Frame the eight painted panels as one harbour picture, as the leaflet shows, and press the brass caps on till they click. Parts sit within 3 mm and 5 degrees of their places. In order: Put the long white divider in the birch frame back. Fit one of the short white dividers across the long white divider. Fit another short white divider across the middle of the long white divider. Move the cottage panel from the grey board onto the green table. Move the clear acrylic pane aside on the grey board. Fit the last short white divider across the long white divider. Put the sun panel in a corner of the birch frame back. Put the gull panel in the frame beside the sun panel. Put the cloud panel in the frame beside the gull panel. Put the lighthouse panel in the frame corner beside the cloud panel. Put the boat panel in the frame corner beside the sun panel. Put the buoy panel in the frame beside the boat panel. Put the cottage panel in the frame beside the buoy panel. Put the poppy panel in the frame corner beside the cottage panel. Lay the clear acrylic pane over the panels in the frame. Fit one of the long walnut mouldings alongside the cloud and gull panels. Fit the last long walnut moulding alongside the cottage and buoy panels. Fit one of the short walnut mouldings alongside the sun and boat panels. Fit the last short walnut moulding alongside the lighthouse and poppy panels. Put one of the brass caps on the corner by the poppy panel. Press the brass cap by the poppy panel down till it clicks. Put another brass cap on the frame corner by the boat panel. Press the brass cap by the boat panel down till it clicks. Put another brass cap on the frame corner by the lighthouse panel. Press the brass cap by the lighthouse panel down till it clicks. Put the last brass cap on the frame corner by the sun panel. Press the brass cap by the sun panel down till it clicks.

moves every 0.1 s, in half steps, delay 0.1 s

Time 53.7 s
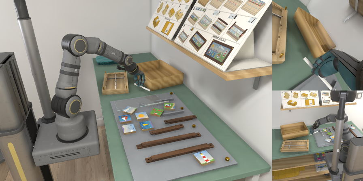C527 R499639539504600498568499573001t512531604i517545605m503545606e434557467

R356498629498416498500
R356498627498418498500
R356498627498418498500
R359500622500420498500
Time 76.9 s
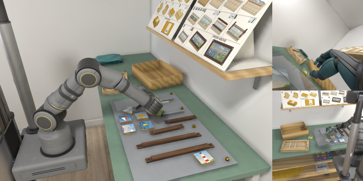C527 R500634489484569570482428567020t513523605i518555606m503556605e455572422

R500570502
R500572502
R500568502502500502500
R497554509
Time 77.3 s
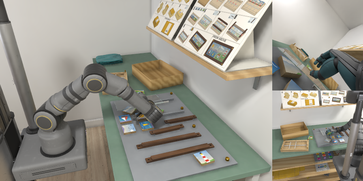C527 R500644489483568571482427566020t513523605i518555606m503556605e460577422

R496538515502500500500
R494520521
R494510523502500500500t500501500i500499500
R494500521504500501500m500499501
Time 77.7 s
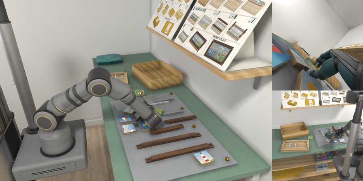C527 R499650492483567572482426565020t513523605i518555606m503556605e464582423

R495492517509498503500t500503500i500497500m500498501
R498482511513498504500t500504500i500496500m500495500
R499474504519500505500t500505499i500497499m500499499
R500464500523500506500t501510497i499493498m500497498
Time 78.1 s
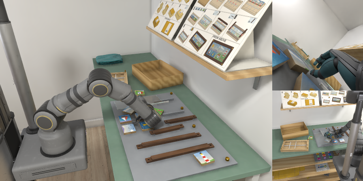C527 R499649494482564575483423562014t513526605i518552606m503552605e464583424

R500458498528500507500t501514495i499491497m500497498
R500460498525500506500t501512496m500496499
R500468498519500505500
R500480500513500504500i500495498
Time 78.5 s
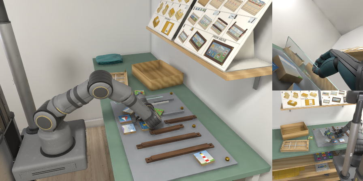C527 R499643494480554582485416551000t514535602i517546604m503549603e465584422

Rt500505498
Rt500503499i500496499
Rt500504499
R500498498t501506498i500494498m500499500
